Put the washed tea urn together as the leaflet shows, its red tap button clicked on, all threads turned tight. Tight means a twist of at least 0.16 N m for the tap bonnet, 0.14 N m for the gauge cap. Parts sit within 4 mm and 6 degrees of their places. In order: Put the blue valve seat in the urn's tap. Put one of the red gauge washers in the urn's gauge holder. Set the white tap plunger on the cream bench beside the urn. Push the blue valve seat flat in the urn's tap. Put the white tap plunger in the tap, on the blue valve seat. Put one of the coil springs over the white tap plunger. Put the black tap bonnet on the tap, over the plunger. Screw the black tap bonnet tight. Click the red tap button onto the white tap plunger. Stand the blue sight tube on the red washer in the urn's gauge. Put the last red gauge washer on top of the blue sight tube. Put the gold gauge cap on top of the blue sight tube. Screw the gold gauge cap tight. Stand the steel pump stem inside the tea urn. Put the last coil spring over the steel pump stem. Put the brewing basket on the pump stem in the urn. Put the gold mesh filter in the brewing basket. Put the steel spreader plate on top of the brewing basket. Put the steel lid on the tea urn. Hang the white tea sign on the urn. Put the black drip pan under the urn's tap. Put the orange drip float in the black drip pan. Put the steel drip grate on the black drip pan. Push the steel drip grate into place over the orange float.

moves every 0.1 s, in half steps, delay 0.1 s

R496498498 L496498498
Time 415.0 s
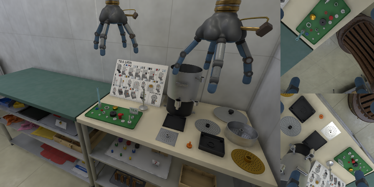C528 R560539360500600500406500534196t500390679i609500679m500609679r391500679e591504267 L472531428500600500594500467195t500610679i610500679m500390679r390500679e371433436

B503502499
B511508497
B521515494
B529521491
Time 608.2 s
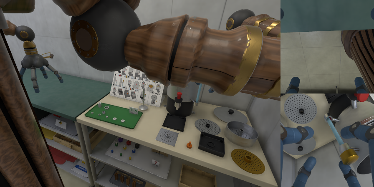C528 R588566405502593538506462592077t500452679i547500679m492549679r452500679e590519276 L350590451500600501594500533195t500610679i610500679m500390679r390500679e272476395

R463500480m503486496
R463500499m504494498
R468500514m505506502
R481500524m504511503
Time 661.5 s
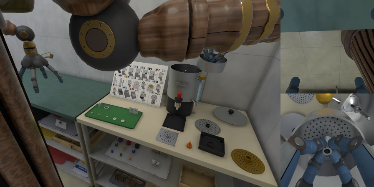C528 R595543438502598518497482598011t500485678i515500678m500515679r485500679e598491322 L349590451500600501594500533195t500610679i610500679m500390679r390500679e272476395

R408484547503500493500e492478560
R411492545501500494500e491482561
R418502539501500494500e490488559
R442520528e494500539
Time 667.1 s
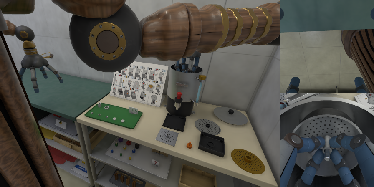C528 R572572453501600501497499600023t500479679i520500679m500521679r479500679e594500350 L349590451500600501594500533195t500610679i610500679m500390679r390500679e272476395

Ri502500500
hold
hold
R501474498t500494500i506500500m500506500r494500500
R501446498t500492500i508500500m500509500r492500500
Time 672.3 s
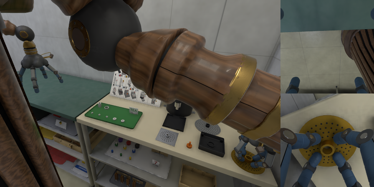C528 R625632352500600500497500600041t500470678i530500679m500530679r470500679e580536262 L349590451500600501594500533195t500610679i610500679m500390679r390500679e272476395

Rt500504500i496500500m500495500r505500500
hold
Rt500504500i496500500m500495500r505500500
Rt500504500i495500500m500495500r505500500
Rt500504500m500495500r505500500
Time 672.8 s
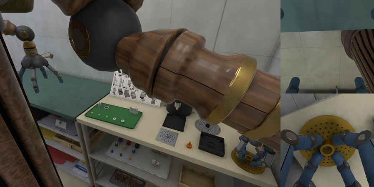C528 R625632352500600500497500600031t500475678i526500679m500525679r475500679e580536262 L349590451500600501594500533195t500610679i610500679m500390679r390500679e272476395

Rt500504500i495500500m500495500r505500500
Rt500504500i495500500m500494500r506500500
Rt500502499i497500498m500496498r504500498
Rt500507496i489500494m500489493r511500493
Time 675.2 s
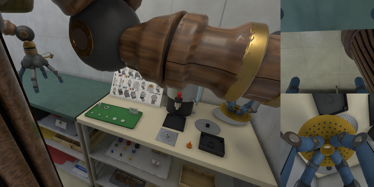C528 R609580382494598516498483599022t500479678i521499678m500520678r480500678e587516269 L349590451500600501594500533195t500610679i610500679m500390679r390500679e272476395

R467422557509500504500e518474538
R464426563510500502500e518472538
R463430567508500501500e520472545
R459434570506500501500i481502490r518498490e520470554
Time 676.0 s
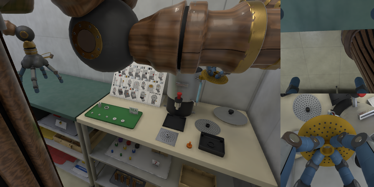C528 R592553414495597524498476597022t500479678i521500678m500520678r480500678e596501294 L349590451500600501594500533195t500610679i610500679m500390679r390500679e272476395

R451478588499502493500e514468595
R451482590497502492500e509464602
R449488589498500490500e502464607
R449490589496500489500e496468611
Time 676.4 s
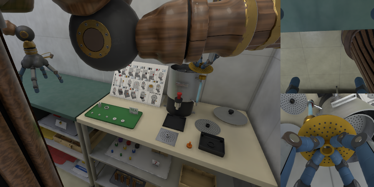C528 R581549435501598522497478598022t500479678i521500678m500520678r480500678e598494317 L349590451500600501594500533195t500610679i610500679m500390679r390500679e272476395

R452492586496500489500e490472609
R459506570497500492500e488486593
R471522548499500493500e490502568
R485544524e497516533
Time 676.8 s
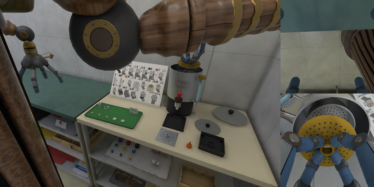C528 R572551451508598518496482598022t500479678i521500678m500520678r480500678e596490337 L349590451500600501594500533195t500610679i610500679m500390679r390500679e272476395

R495562507
R501560498
R502550496
R500528496i481500489r518500490
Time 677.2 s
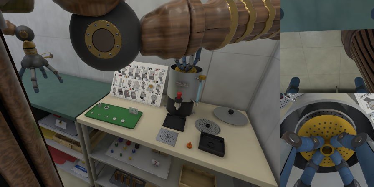C528 R572564452508598519496482598022t500479678i521500678m500520678r480500678e596497339 L349590451500600501594500533195t500610679i610500679m500390679r390500679e272476395

hold
hold
hold
hold
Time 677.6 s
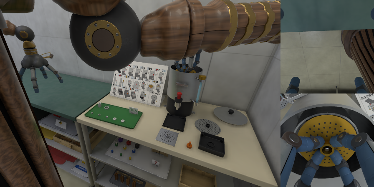C528 R572565452508598519496481598022t500479678i521499678m500520678r480500678e596497338 L349590451500600501594500533195t500610679i610500679m500390679r390500679e272476395

hold
hold
hold
R502500496
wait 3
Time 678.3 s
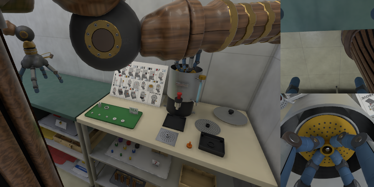C528 R572565452508598519496481598022t500479678i521499678m500520678r480500678e596498338 L349590451500600501594500533195t500610679i610500679m500390679r390500679e272476395

R499502497497502501500
R498504495496502500500
R498506495
R499506497
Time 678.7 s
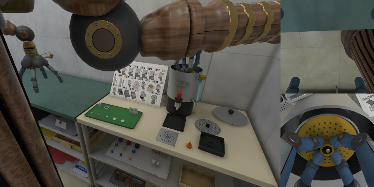C528 R572566451508598517497483599022t500479678i521499678m500520678r480500678e596498339 L349590451500600501594500533195t500610679i610500679m500390679r390500679e272476395

R500506500
R502504501
R504502502495500502500e496496520
R504502502489500506500e493494532
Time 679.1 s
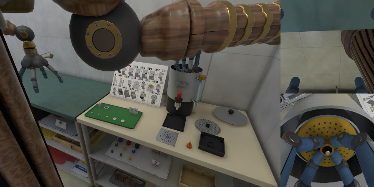C528 R572567452508599515497485599022t500479678i521499678m500520678r480500678e596498341 L349590451500600501594500533195t500610679i610500679m500390679r390500679e272476395

R503504503482500507500
R500506504479500508500
R501502503487500505500
hold
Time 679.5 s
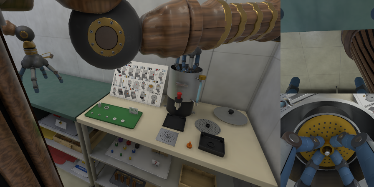C528 R572569453502600502497498600022t500479678i521499678m500520678r480500678e594498349 L349590451500600501594500533195t500610679i610500679m500390679r390500679e272476395

hold
hold
R500516500495500502500
R501536503489500504500
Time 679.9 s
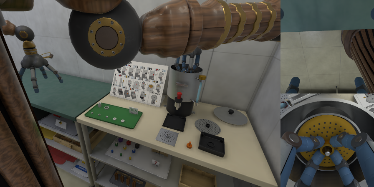C528 R572570452501600501497499600022t500479678i521499678m500520678r480500678e594498350 L349590451500600501594500533195t500610679i610500679m500390679r390500679e272476395

R502542501e494522524
R501534498e498516510
R500518496e499506502
Re499504502
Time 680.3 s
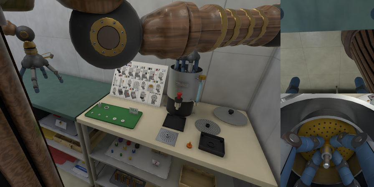C528 R572578453500600497497503600022t500479678i521499678m500520678r480500678e593502352 L349590451500600501594500533195t500610679i610500679m500390679r390500679e272476395

hold
Rt500513493i481501489m498481490r518498490
Rt500510495i486501492m498486493r514499493
Rt500503499i495500498m499495498r505500498
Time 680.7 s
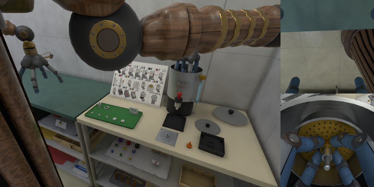C528 R572578453500600498497502600022t500479678i521500678m500520678r480500678e593502352 L349590451500600501594500533195t500610679i610500679m500390679r390500679e272476395

Rt500499500i501500500m501500500r499500500
Rt500499500i501500500m500501500
Rt500498499i502500499m500502499r499500499
Ri501500499r499500499
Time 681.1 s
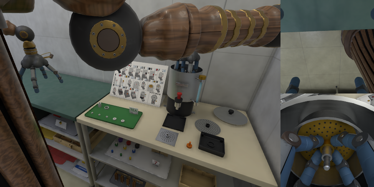C528 R572578453500600498497502600026t500477678i523499678m500522679r478500679e593502352 L349590451500600501594500533195t500610679i610500679m500390679r390500679e272476395

hold
hold
Rt500501500
Rm500502500r498500500
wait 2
R501494498t500499500i501500500m500502500
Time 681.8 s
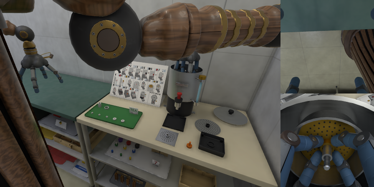C528 R572577453500600498497502600028t500477677i524499678m500524678r475500678e593502352 L349590451500600501594500533195t500610679i610500679m500390679r390500679e272476395

R501474498t500498500i502500500r499500500
R501450498
R499426497t500498501i502500501m500501501r498500501e495462507
R500410496m500501501e493450506
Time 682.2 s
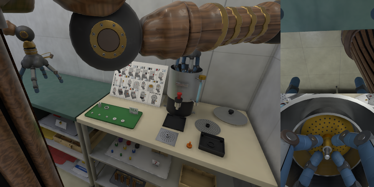C528 R573567453500600498497502600032t500475678i525499678m500526678r474500678e593497352 L349590451500600501594500533195t500610679i610500679m500390679r390500679e272476395

R504414495499500502500i502500501m500501501e493452501
R513430490t500499500
R532456477498498504500t500499500
R552480461499498506500
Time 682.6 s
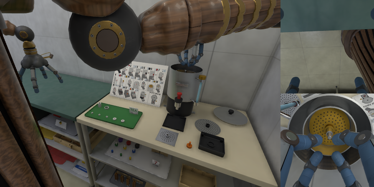C528 R576552451499600497496503600034t500473678i527499679m500527679r473500679e593489349 L349590451500600501594500533195t500610679i610500679m500390679r390500679e272476395

R571498450501500509500e516512448
R584508442501500509500e516518448
R584518440499498508500e514526447
R581528443499498508500e511526459
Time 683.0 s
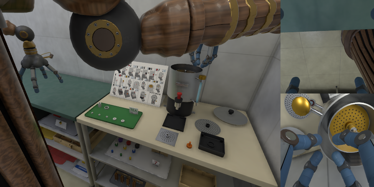C528 R593554439492600498495502600035t500473678i527499679m500527679r473500679e596493336 L349590451500600501594500533195t500610679i610500679m500390679r390500679e272476395

R571548452499498506500e510536463
R559568460498500504500e507542473
R545582465497500501500e505546478
R531590468e504550480
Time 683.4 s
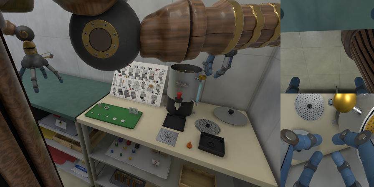C528 R606568430488599496494503600035t500473678i527499679m500527679r473500679e598502329 L349590451500600501594500533195t500610679i610500679m500390679r390500679e272476395

R519594467501498498500e506548476
R509592465502498496500e502546470
R500592461502498494500e501548463
R491592459503498493500e500544461
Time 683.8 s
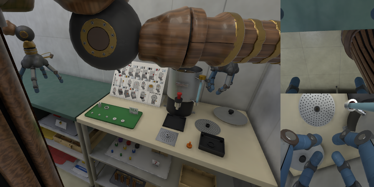C528 R609589422490599497493502600035t500473678i527499679m500527679r473500679e599512322 L349590451500600501594500533195t500610679i610500679m500390679r390500679e272476395

R486592457501496492500
R482586455503496493500
R480586456503496493500
R480582456504496491500e492540462
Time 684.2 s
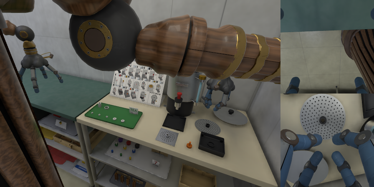C528 R606610413496600498490501600035t500473678i527499679m500527679r473500679e597523311 L349590451500600501594500533195t500610679i610500679m500390679r390500679e272476395

R482564466503498493500e494526469
R487544475502498494500e495518481
R492522488
hold
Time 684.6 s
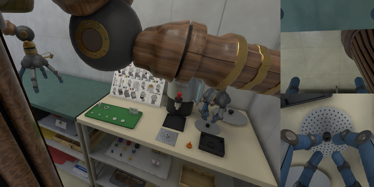C528 R603621408500600500488500599035t500473678i527499679m500527679r473500679e596527306 L349590451500600501594500533195t500610679i610500679m500390679r390500679e272476395

hold
R501498498
R501502498
R503522499
R504542502
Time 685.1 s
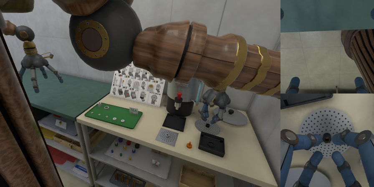C528 R603622408500600500489500599035t500473678i527499679m500527679r473500679e596529306 L349590451500600501594500533195t500610679i610500679m500390679r390500679e272476395

R502548501
R501542498
R499524497
hold
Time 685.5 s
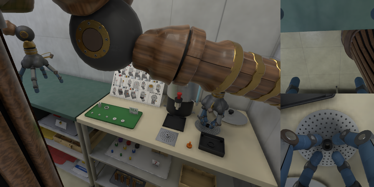C528 R604632408500600500489500599035t500473678i527499679m500527679r473500679e595534307 L349590451500600501594500533195t500610679i610500679m500390679r390500679e272476395

R498498499
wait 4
R498498499
hold
hold
hold
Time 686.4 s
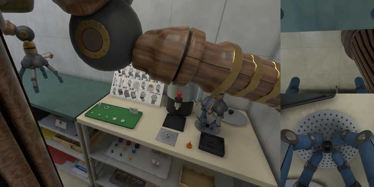C528 R604632408500600500489500599035t500473678i527499679m500527679r473500679e595534308 L349590451500600501594500533195t500610679i610500679m500390679r390500679e272476395

Rt500504500i496501500m500495500r505500500
hold
Rt500504500i495500500m500495500
Rt500504500i495500500m500494500r505500500
Rt500504500i495500500m500495500r505500500
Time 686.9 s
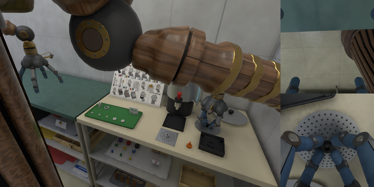C528 R604632408500600500489500599025t500478678i523500679m500521679r478500679e595534308 L349590451500600501594500533195t500610679i610500679m500390679r390500679e272476395

Rt500504501i495500500m500494500r505500500
Rt500504501i495500500m500494500r506500500
Rt500502500i495500500m500499499r501500500
Rt500504497i494500496m500493495r507500496
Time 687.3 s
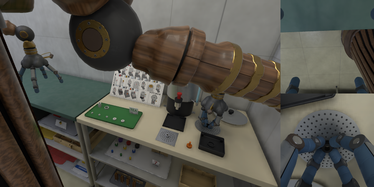C528 R604632408500600500489500599018t500481680i519500680m500518680r482500680e595534308 L349590451500600501594500533195t500610679i610500679m500390679r390500679e272476395

Rt500508494i487500492m500486491r514500491
Rt500510493i485500490m500483490r517500490
Rt500508495i488500493m500487493r512500493
Rt500507497m500488494
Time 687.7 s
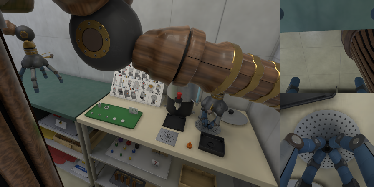C528 R604632408500600500489500599016t500482678i518500678m500517678r483500678e595534308 L349590451500600501594500533195t500610679i610500679m500390679r390500679e272476395

hold
hold
R499472497e506480502
R496444494e508464492
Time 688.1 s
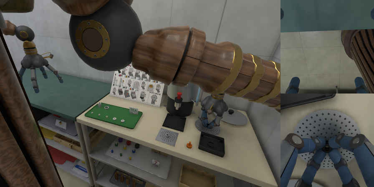C528 R604630408500600500489500599016t500481679i518499678m500517678r483500678e595533307 L349590451500600501594500533195t500610679i610500679m500390679r390500679e272476395

R485422480503500497500t500508495i487501493r513500493e505456467
R471412466507500494500
R464406456509500493500t500510494i486501492m499486492r514500492
R461408455511500494500i484501491m499484491r516500491
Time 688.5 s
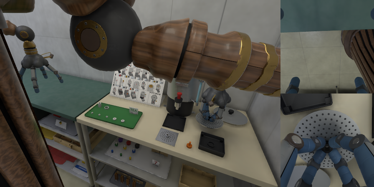C528 R599611402504600505488496599015t500482678i518500678m500517678r483500678e596523296 L349590451500600501594500533195t500610679i610500679m500390679r390500679e272476395

R457410458511500494500t500511494i483501490m499483490r517500490e489456434
R455410463511498494500e488454442
R452410471511498494500e487458449
R449408476512500497500e486464457
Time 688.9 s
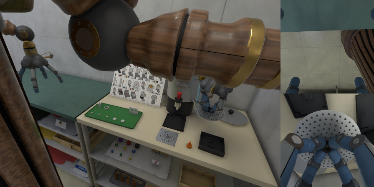C528 R589591395510598514487487598015t500482678i518500678m500516678r483500678e593513281 L349590451500600501594500533195t500610679i610500679m500390679r390500679e272476395

R449406482512500497500e487464464
R447406490512500497500e490460474 Le502500505
R450408505512500497500e496460494
R452410521511500496500e505462513
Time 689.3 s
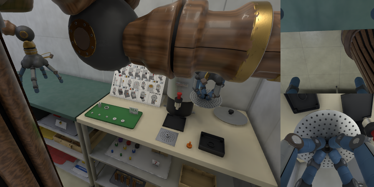C528 R578571393514596524487478597015t500482678i518500678m500516678r483500678e590504275 L349590451500600501594500533195t500610679i610500679m500390679r390500679e272476395

R461418544507500499500e516458544
R469430567504500502500e524458576
R480444587e527462599
R489458597498500504500e524468611
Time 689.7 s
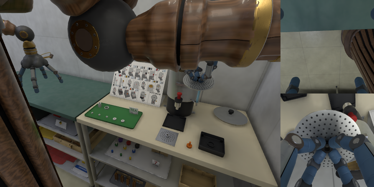C528 R571555407515595527487475596015t500482678i518500678m500516678r483500678e595495290 L349590451500600501594500533195t500610679i610500679m500390679r390500679e272476396

R496468601498500506500e517478616
R500474600497500503500e512482614
R502478601497498503500e504484617
R504482602496500505500e499488615
